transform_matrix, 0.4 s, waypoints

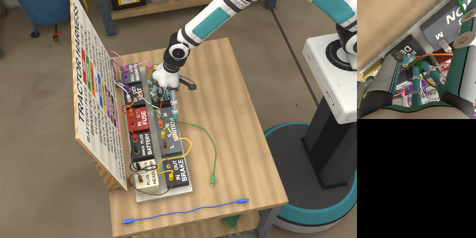R 701 -94 70, 34 0 -94, 94 0 34, 19, tips 0 -18 147, 113 -37 129, 11 14 147, -11 14 147, -113 -36 129. Base. Camera 732 747 1171, -6 -55 -84, -98 18 -5
matrix: 0.004 0.939 0.345 0.701 1.000 -0.005 0.001 -0.094 0.002 0.345 -0.939 0.070; gripper: 0.019; thumb: 0.000 -0.018 0.147; index: 0.113 -0.037 0.129; middle: 0.011 0.014 0.147; ring: -0.011 0.014 0.147; little: -0.113 -0.036 0.129
base: 0.000 0.000 0.000

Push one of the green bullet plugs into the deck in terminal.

matrix: 0.004 0.987 0.159 0.701 1.000 -0.004 0.000 -0.093 0.000 0.159 -0.987 0.069; gripper: 0.016; thumb: 0.000 -0.017 0.147; index: 0.113 -0.036 0.129; middle: -0.011 0.012 0.139; ring: 0.010 0.010 0.138
